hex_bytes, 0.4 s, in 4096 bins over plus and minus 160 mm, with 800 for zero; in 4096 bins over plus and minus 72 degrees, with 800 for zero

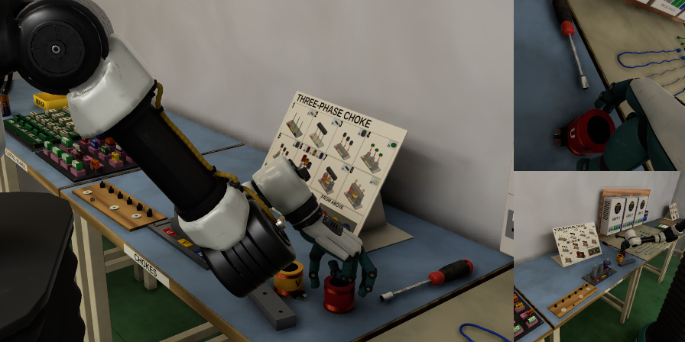R 139 619 1060, 0 100 0, 97 0 -25, 69, tips 15 4 124, 24 89 126, 7 89 126, -10 40 66, -22 39 60. Base. Camera 663, 0 35 94, 100 1 0

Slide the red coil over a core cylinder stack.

8008008008008008005F87FF83B8018007CA8008017BE800800800800800800800800800800
